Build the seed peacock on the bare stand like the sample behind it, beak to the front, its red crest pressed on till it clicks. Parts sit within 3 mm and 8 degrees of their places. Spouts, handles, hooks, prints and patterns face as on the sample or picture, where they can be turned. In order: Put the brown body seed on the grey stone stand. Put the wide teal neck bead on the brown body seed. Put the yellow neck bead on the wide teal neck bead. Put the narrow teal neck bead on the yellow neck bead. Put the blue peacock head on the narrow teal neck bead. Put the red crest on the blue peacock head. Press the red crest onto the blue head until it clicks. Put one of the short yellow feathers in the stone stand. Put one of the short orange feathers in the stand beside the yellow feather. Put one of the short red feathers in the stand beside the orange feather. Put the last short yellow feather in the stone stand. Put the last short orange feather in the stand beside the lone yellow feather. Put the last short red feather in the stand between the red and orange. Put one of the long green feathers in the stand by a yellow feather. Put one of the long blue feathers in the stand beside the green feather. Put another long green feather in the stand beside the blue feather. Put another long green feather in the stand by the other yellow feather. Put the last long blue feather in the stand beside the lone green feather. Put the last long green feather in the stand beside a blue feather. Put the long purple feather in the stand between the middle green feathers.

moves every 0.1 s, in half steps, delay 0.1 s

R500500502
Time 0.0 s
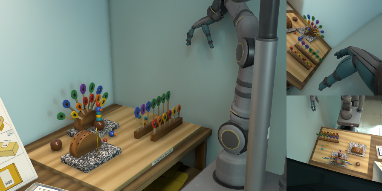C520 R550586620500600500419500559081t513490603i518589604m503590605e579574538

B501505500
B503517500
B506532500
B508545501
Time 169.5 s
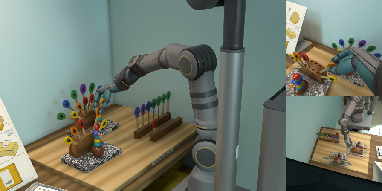C520 R456635580469587461422500562003t512532605i518548605m503547603e536575522

R503504494499498506500
R505504493501496508500
R503506494501496506500
R503506496499496504500
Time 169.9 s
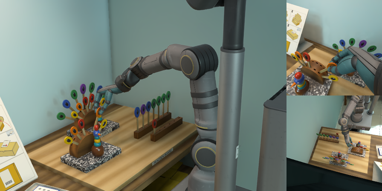C520 R457636578466585461420496560003t512532605i518548605m503547603e537575521

R500506498
R498506500
hold
R498504500
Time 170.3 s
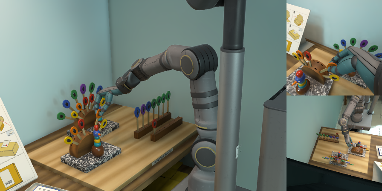C520 R457637578466585460420496560003t512532605i518548605m503547603e537575521

R498504500
R498504500
R498504500
R498504500
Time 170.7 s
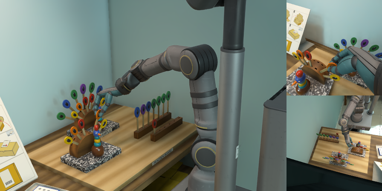C520 R456637578466585460420496560003t512532605i518548605m503547603e536575522

R498504500
R496506497
R496508497
R495510495
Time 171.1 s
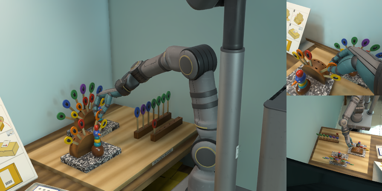C520 R456639577466585460420496560003t512532605i518548605m503547603e536575522

R494510497
R494510497
R496510497
R496510497
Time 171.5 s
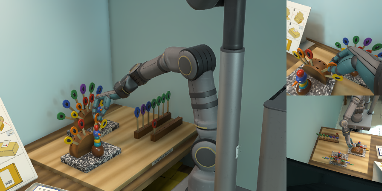C520 R455641576466585460420496560003t512532605i518548605m503547603e535576522

R496510497
hold
hold
R500500500
hold
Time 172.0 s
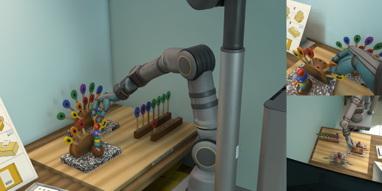C520 R455642576466585460420496560003t512532605i518548605m503547603e535576522

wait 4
Rt500504499i500498500m500497499
Rt500501500i500499500m500499500
Rt500499500i500501500m500501500
Rt500499500i500502500m500502500
Rt500498500i500503500m500503500
